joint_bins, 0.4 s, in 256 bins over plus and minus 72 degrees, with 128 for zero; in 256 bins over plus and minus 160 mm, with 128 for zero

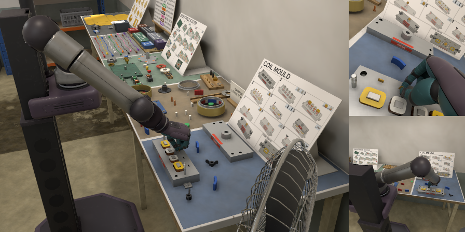R joints 102 61 48 102 0 22 -67, 362 -356 47, 7 19 -98, 99 -10 5, 0, tips 15 42 124, 16 55 126, 6 45 66, -10 42 58, -21 41 53. Torso joints 695. Base. Camera 46 -1335 706, 26 85 -46, 95 -32 -4

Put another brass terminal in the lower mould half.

128 129 128 128 128 128 128 0 129 129 128 128 128 128 128 128 128 128 128 128 128 128 128 128 128 128 128
